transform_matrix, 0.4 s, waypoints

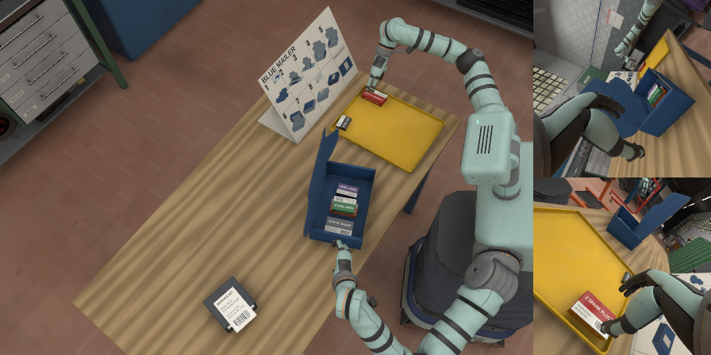R 506 -468 91, 0 0 -100, 38 92 0, 55, tips 13 5 105, 18 73 105, 3 74 105. L 529 259 184, 35 -31 -89, -10 93 -36, 60, tips 13 -3 105, 18 -76 105, 3 -76 105. Base. Camera 497 679 1423, 20 -45 -87, -96 -25 -10
right matrix: -0.924 0.383 0.000 0.506 0.383 0.924 -0.004 -0.468 -0.002 -0.003 -1.000 0.091; gripper: 0.055; thumb: 0.013 0.005 0.105; index: 0.018 0.073 0.105; middle: 0.003 0.074 0.105
left matrix: -0.934 -0.095 0.345 0.529 -0.210 0.927 -0.312 0.259 -0.290 -0.364 -0.885 0.184; gripper: 0.060; thumb: 0.013 -0.003 0.105; index: 0.018 -0.076 0.105; middle: 0.003 -0.076 0.105
base: 0.000 0.000 0.000

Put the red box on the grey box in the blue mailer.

right matrix: -0.927 0.375 -0.001 0.507 0.375 0.927 -0.003 -0.466 0.000 -0.003 -1.000 0.025; index: 0.018 0.074 0.105
left matrix: -0.934 -0.096 0.345 0.529 -0.210 0.926 -0.313 0.259 -0.290 -0.365 -0.885 0.184; gripper: 0.061; thumb: 0.012 -0.004 0.105
